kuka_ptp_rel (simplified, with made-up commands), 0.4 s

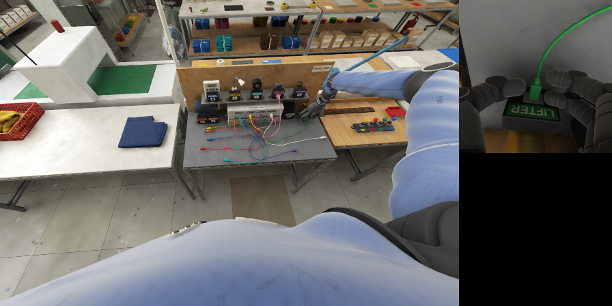R joints 82 46 -121 55 -45 13 11, 908 -646 24, 17 2 -99, -11 99 0, 25, tips 0 -24 159, 15 23 160, -15 23 160. Torso joints 878. Base. Camera 126 -14 878, 52 -3 -85, -6 -100 -1

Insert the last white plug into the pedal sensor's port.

PTP_REL {A1 1.87, A2 2.74, A3 1.24, A4 4.73, A5 -2.14, A6 -2.85, A7 3.20}
GRIP(32.7)
SET_thumb({thumb_x 0.0, thumb_y -3.7, thumb_z -0.2})
SET_index({index_x 0.0, index_y 4.1, index_z 0.0})
SET_middle({middle_x 0.0, middle_y 4.1, middle_z -0.1})
